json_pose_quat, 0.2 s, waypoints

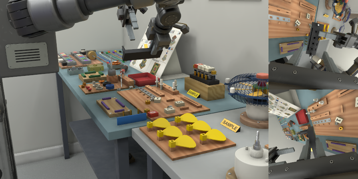R 499 -31 1073, 0 70 -71, 0 -71 -70, 16. L 452 63 1132, -1 -70 -71, 0 -71 70, 60. Base. Camera 69 -1175 1274, 28 92 -28, 95 -30 -3
{"right": {"position": [0.499, -0.031, 1.073], "rotation": [0.380, -0.925, 0.002, 0.000], "gripper": 0.016}, "left": {"position": [0.452, 0.063, 1.132], "rotation": [0.381, 0.925, -0.003, -0.002], "gripper": 0.060}, "base": [0.000, 0.000, 0.000]}

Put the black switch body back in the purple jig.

{"right": {"position": [0.499, -0.031, 1.074], "rotation": [0.384, -0.923, 0.002, 0.001], "gripper": 0.000}, "left": {"position": [0.453, 0.049, 1.117], "rotation": [0.381, 0.925, -0.002, 0.000]}}
